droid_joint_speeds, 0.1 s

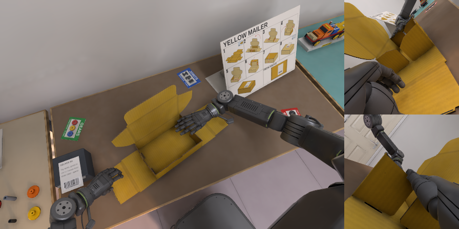R joints 25 30 -38 59 123 -71 -102, 467 -125 16, -2 63 -78, 12 78 62, 22, tips 40 89 63, 22 118 84, 3 129 85, -15 122 82, -32 104 70. L joints 20 46 -34 76 108 -60 -86, 473 235 23, 8 -30 -95, -24 92 -31, 46, tips 13 -11 104, 17 -70 106, 3 -70 105, -10 -71 102, -23 -73 91. Torso joints 773. Base. Camera 245 107 793, 39 -25 -89, -58 -81 -3

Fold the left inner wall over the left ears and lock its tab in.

[0.00, 0.00, 0.00, -0.01, 0.00, 0.00, 0.00, 0.70, 0.016, -0.010, 0.001, 0.000, 0.000, 0.000, 0.000, 0.000, 0.000, 0.000, 0.000, 0.000, -0.013, -0.007, 0.010, -0.01, -0.02, -0.04, 0.09, -0.06, 0.07, 0.10, 0.38, 0.000, 0.000, 0.000, 0.000, 0.000, 0.000, 0.000, 0.000, 0.000, 0.000, 0.000, 0.000, 0.000, 0.000, 0.000, 0.000, 0.000, 0.000, 0.00]
